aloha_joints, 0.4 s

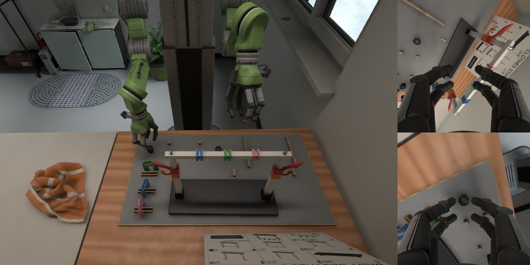R joints -7 -11 27 84 43 -123 -109, 435 -156 86, 0 0 -100, -93 37 0, 28, tips 18 -22 147, 18 22 147, -18 22 147, -18 -22 147. L joints 0 -17 56 94 49 -132 -103, 530 199 327, 47 0 -88, 78 48 41, 40, tips 18 28 147, 18 -28 146, -18 -28 146, -18 28 147. Torso joints 814. Base. Camera 999 80 786, -66 -2 -75, -2 100 -2
[0.005, -0.305, 0.975, 1.644, 0.853, -2.308, -1.796, 0.32, 0.018, 0.028, 0.147, 0.018, -0.028, 0.146, -0.018, -0.028, 0.146, -0.018, 0.028, 0.147, -0.118, -0.193, 0.468, 1.460, 0.742, -2.146, -1.903, 0.22, 0.018, -0.022, 0.147, 0.018, 0.022, 0.147, -0.018, 0.022, 0.147, -0.018, -0.022, 0.147, 0.814, 0.000, 0.000, 0.000]

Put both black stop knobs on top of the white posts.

[0.005, -0.305, 0.976, 1.642, 0.854, -2.311, -1.795, 0.32, 0.018, 0.028, 0.146, 0.018, -0.028, 0.146, -0.018, -0.028, 0.146, -0.018, 0.028, 0.147, -0.119, -0.185, 0.450, 1.448, 0.723, -2.114, -1.921, 0.23, 0.018, -0.023, 0.147, 0.018, 0.022, 0.146, -0.018, 0.022, 0.146, -0.018, -0.022, 0.146, 0.814, 0.000, 0.000, 0.000]
